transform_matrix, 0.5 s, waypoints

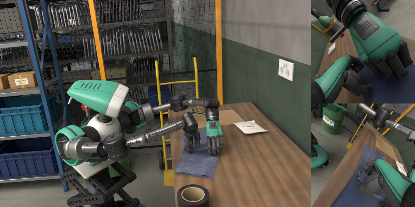R 557 152 16, 0 1 -100, -52 85 1, 25, tips 16 30 123, 21 70 125, 4 70 125, -13 68 122, -28 67 110. L 648 204 16, 1 0 -100, -52 85 -1, 58, tips 15 -9 124, 21 -81 126, 4 -82 125, -13 -81 122, -27 -82 109. Camera 1200 -800 642, -62 72 -31, 77 63 -10
right matrix: -0.853 -0.521 -0.004 0.557 -0.521 0.853 0.009 0.152 -0.002 0.010 -1.000 0.016; gripper: 0.025; thumb: 0.016 0.030 0.123; index: 0.021 0.070 0.125; middle: 0.004 0.070 0.125; ring: -0.013 0.068 0.122; little: -0.028 0.067 0.110
left matrix: -0.851 -0.524 0.009 0.648 -0.525 0.851 -0.005 0.204 -0.005 -0.009 -1.000 0.016; gripper: 0.058; thumb: 0.015 -0.009 0.124; index: 0.021 -0.081 0.126; middle: 0.004 -0.082 0.125; ring: -0.013 -0.081 0.122; little: -0.027 -0.082 0.109

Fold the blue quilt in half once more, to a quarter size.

right matrix: -0.854 -0.520 -0.008 0.561 -0.520 0.854 0.000 0.151 0.006 0.004 -1.000 0.006; gripper: 0.057; thumb: 0.015 0.009 0.124; index: 0.021 0.081 0.125; middle: 0.004 0.081 0.125; ring: -0.013 0.080 0.121; little: -0.027 0.081 0.109
left matrix: -0.851 -0.525 -0.003 0.650 -0.525 0.851 -0.002 0.206 0.003 0.000 -1.000 0.004; gripper: 0.017; thumb: 0.016 -0.035 0.121; index: 0.021 -0.066 0.123; middle: 0.004 -0.072 0.124; ring: -0.013 -0.071 0.122; little: -0.027 -0.073 0.109
